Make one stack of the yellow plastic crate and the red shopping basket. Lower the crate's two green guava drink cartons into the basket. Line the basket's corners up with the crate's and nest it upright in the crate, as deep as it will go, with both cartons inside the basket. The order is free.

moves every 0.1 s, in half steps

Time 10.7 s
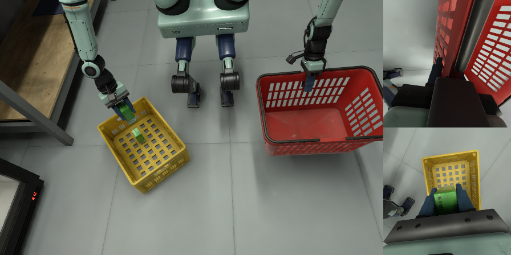C561 R413693377521594473422499437039e415574422 L589709400499594466496466406024e585581424

R532354482500496500500 L397452395492544501500e457468487
R545360475 L391462401492544501500e460480483
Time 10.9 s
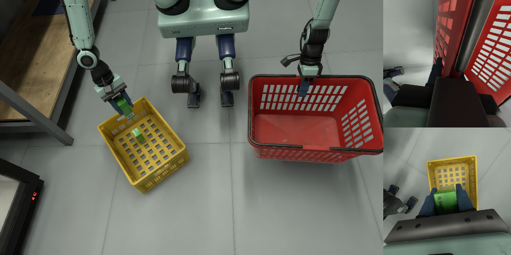C561 R415682375522594473423499436039e420565426 L581706391494594466485466407024e580577423

R565374463500496500500 L382474406492542503500e457496473
R582390455502494498500 L378484409490542503500e456504467
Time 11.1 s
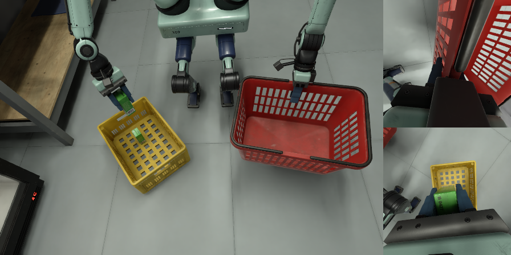C561 R421671372522594473424500435039e424559431 L572704384490594467474466410024e577576421

R601412445502494498500 L373490415490542503500e458512465
R614434437500492500500 L369492418490544503500e456518463
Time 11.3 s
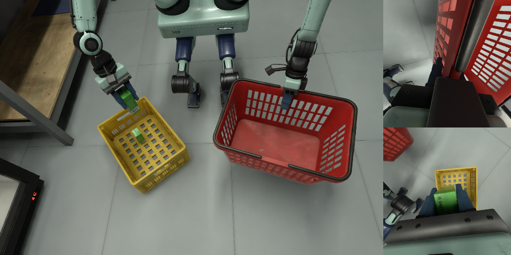C561 R426666369523594474425500434039e429555433 L564704379487594467466465413024e573577418

R625458432500492500500 L366494424492546503500
R629478429 L363494428491548505500
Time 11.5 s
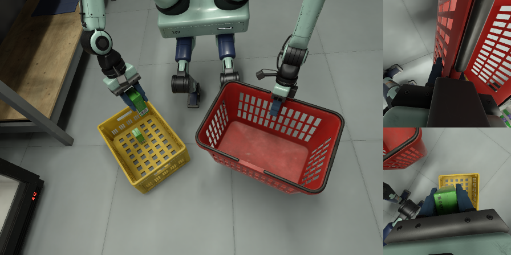C561 R439661362523594475427500432039e434555432 L551704371482594470452465420024e569578415

R631494429500494500500 L367494436491548505500
R633506429500494500500 L372494443491546505500
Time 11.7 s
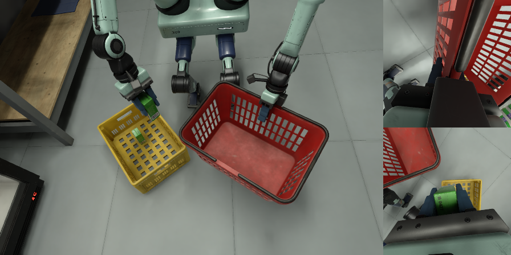C561 R449661357524594476428500431039e440556428 L540704366478593472441464427024e567581412

R633516429500494500500 L381492450491542505500
R631524429500494500500 L390492457493538505500
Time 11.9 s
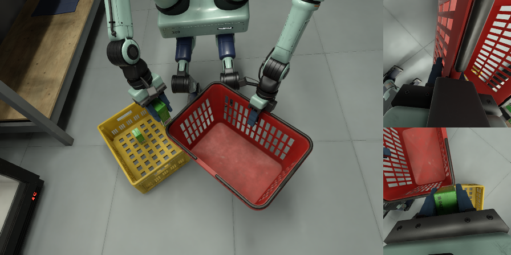C561 R460662351524594476429500430039e447559424 L530704363475593475433464435024e566584410

R631530431498494500500 L405492465493534505500e500542482
R629536431498494500500 L419494470493528505500e498538484
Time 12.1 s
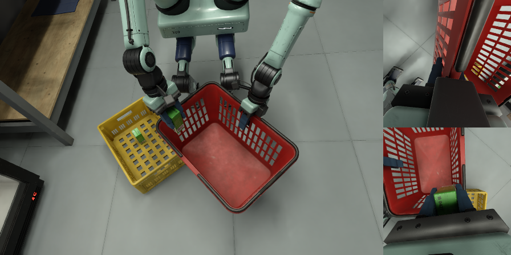C561 R468664346524594477430500429039e454564420 L524704360473593477428464441024e566588408

R620540436 L434494476493524505500e498534486
R612544441500496500500 L446494480495518505500e497530488
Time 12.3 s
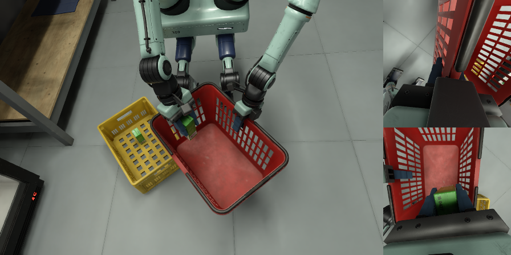C561 R480668340524594477431500428039e461570417 L517704358471593479423464447024e565590407

R599544449 L465494486495512507500e501522492
R584542455 Le504510498
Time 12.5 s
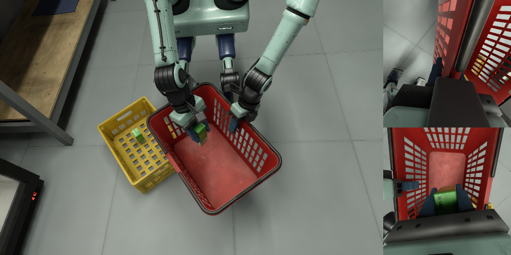C561 R488672335525594477432500427039e466577413 L515704357470593480421464450024e564592406

R569536464498498498500 L494494497
R554528470
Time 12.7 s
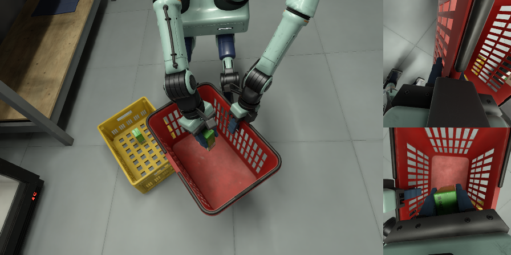C561 R494675332525594477432500427039e470583411 L514704357469593480421463450024e564593406

R537518480
hold
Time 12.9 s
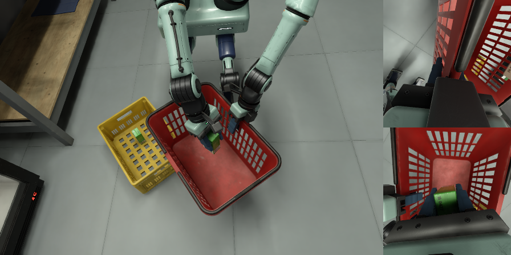C561 R496676331525594477432501427039e472586410 L514704357469593480421463450024e564592406

hold
L498496500495500507500
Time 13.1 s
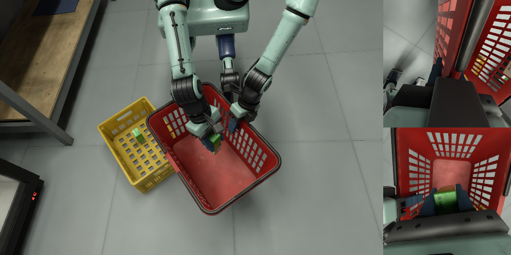C561 R497677330526594477432500427039e472587410 L514704357469593480421463450024e564592406

hold
hold
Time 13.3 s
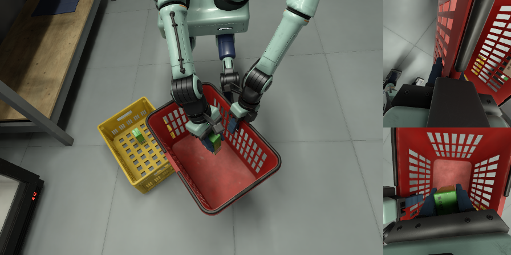C561 R497677330526594477432500427039e472587410 L514704357468593479422462451024e564593406

L500494500497500506500
hold
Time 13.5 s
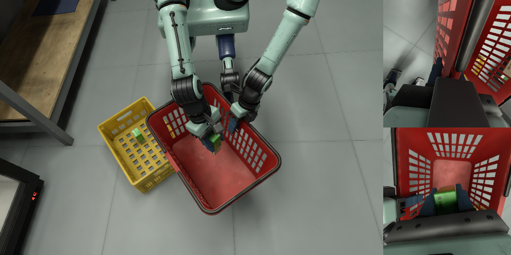C561 R497677330526594477432500427039e472587410 L514704357468593480422462451024e565593406

hold
L498496498
hold
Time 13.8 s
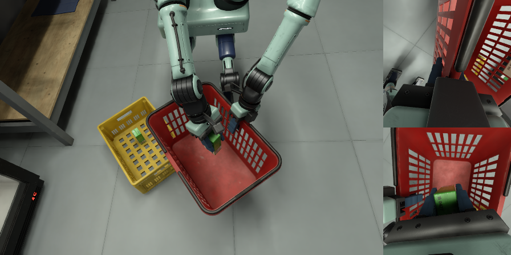C561 R497677330526594477432500427039e472587410 L514704357468593480422462450024e565593406

R500510500
R500532500
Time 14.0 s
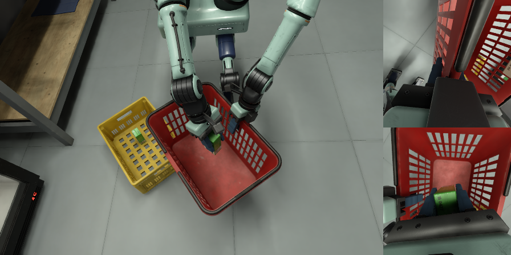C561 R497677330526594477432500427039e472587410 L514704357468593480422462450024e565593406

R498558502 L498494500
R498582502
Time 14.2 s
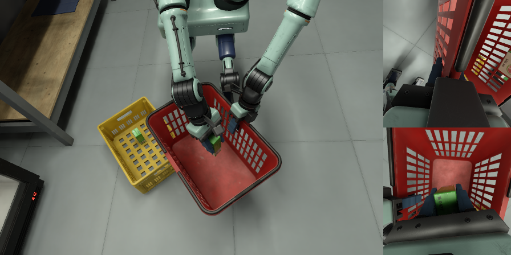C561 R497681330526594477432500427039e472590409 L514704357468593480422462450024e565593406

R498600502500500502500
R498618500
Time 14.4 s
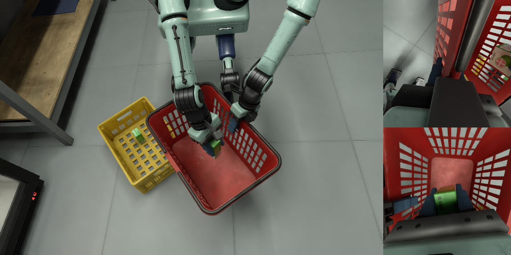C561 R497689330525594477432500427039e472594407 L514704357468593480422462450024e565593406

R500626502
R500626502
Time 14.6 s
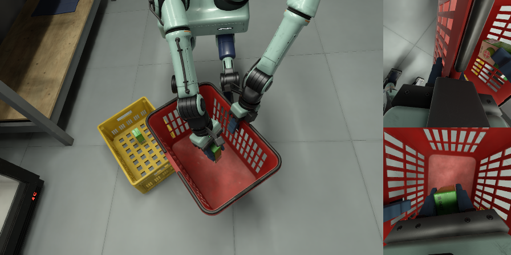C561 R497699330525594477432500426039e473602406 L514704357468593480422462450024e565593406

R500618502500500500500
R500608502
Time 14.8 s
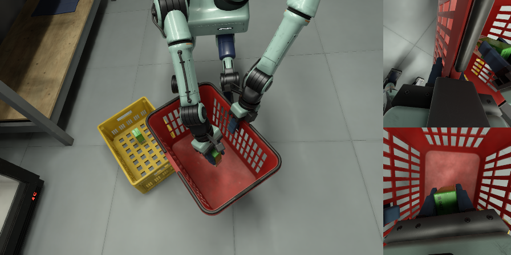C561 R497706331525594477432500427039e472610404 L514704357468593480422462450024e565593406

R498592500
R500578500
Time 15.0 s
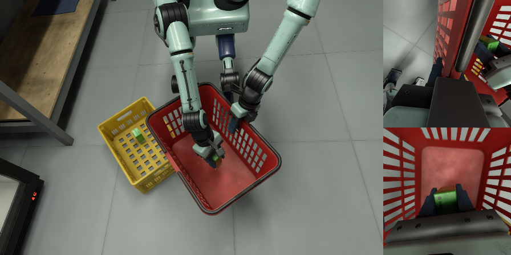C561 R497715331525594477432500426039e472618404 L514704357468593480422462450024e565593406

R500560500
R500546502
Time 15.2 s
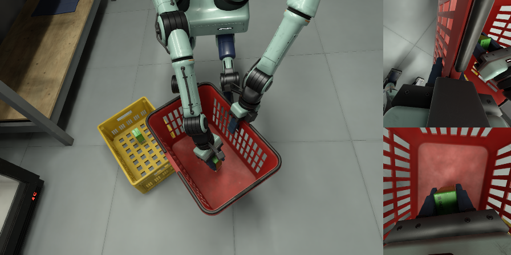C561 R497723331525594477432500426039e471624404 L514704357468593480422462450024e565593406

R500532500500500500523
hold
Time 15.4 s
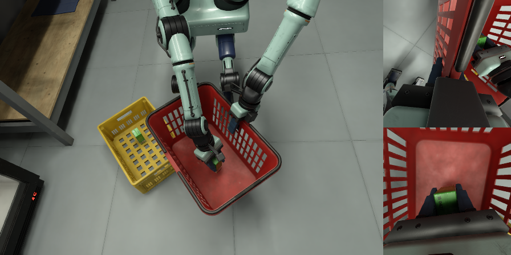C561 R497726331525594477432500427039e471628405 L514704357468593480422462450024e565593406

hold
hold
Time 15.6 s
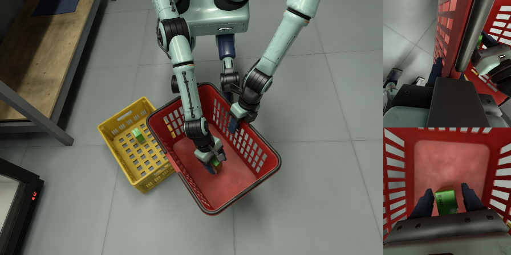C561 R497727331525594477432500426062e471629405 L514704357469593481421463450024e565593406

hold
L500494500495500507500
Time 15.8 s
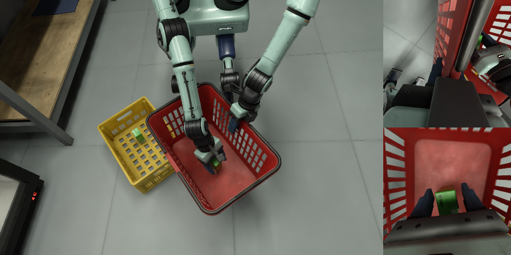C561 R497727331525594477432500426062e471629405 L514704357469593480422463450024e565593406

hold
hold
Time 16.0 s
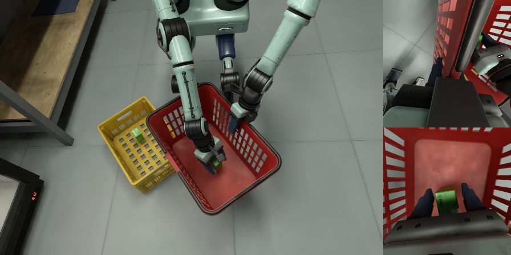C561 R497727331525594477432500426062e471629405 L514704357468593480422463450024e565593406

L498494498493500507500
hold
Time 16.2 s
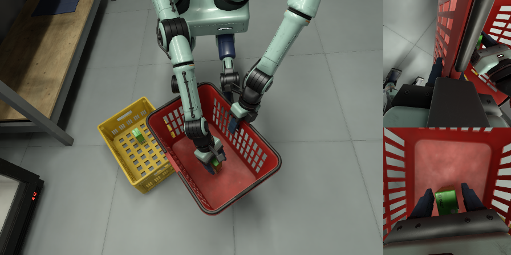C561 R497727331525594477432500426062e471629405 L514704357468593480422462450024e565593406

hold
L498494500
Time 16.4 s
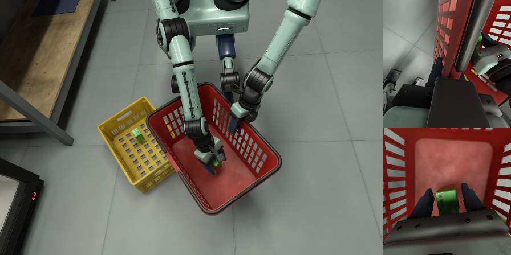C561 R497727331525594477432500426062e471629405 L514704357468592479422462451024e565593406

hold
R500496500
R500480500
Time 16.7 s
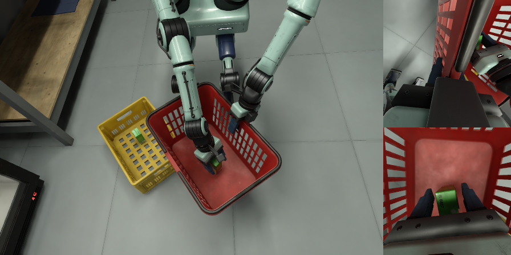C561 R497727331525594477432500426062e471629405 L514704357468592479422462451024e565593406

R500458500498500500500
R500430500
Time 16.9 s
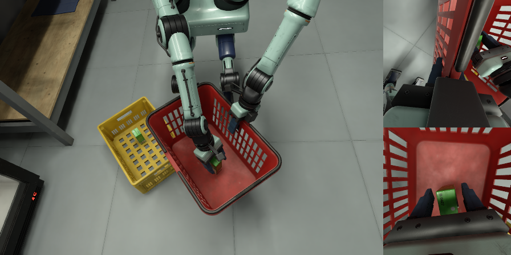C561 R497723331525594477432500427062e471626404 L514704357468592479422462451024e565593406

R500408500498502500500
R500384502
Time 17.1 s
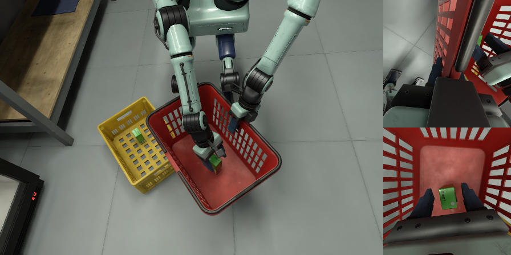C561 R497716330525594476432500427062e472618404 L514704357468592479422462451024e565593406

R498368502498502498500
R491358507498502498500
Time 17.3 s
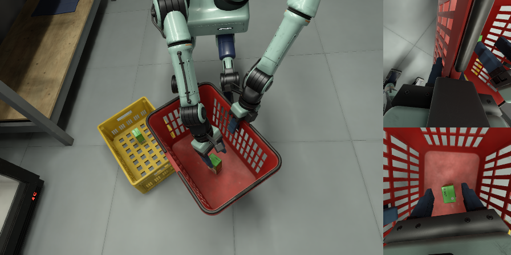C561 R497705331525594475431499427062e472608405 L514704357468592479422462451024e565593406

R480358514498504498500
R461364528498504498500
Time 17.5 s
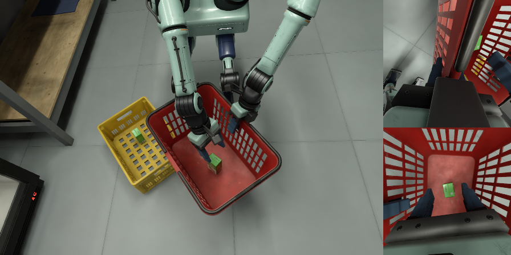C561 R495693332526593474431499428062e471597406 L514704357468592479422462451024e565593406

R441376539498506498500e467366542
R419398555498506498500
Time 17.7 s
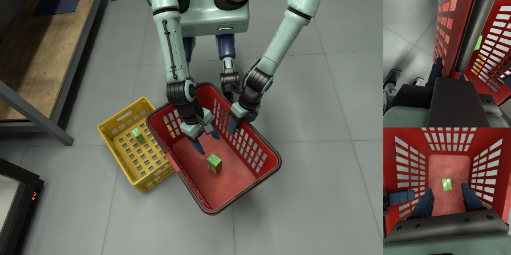C561 R490683335526593473429499429062e468586409 L514704357468592479422462450024e565593406

R404420567498506496500
R388448576496506496500
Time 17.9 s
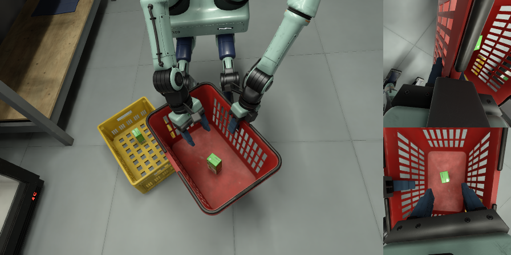C561 R482677340526592472428499430062e464577413 L514704357468592479422462451024e565593406

R382470581496506496500
R378486582496506498500
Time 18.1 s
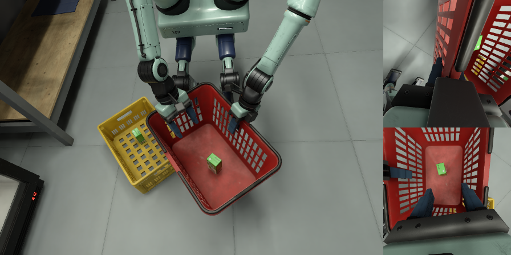C561 R472675346527592470427499432062e455569416 L514704357468592479422462451024e565593406

R378494582498506498500
R377498584498506498500
